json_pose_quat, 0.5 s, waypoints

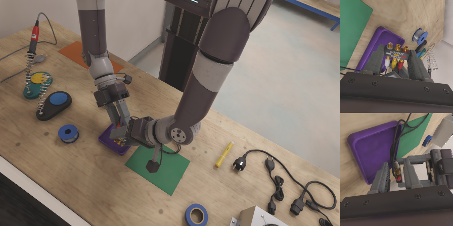R 491 72 59, 36 73 -59, -30 68 66, 30. L 532 101 59, 18 -69 -70, 39 -60 70, 50. Camera 749 288 588, -58 -17 -79, -50 85 18
{"right": {"position": [0.491, 0.072, 0.059], "rotation": [0.231, -0.069, 0.888, 0.392], "gripper": 0.030}, "left": {"position": [0.532, 0.101, 0.059], "rotation": [0.390, 0.894, 0.219, 0.006], "gripper": 0.050}}

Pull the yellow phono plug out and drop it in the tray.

{"right": {"position": [0.494, 0.077, 0.056], "rotation": [0.231, -0.068, 0.888, 0.390]}, "left": {"gripper": 0.040}}
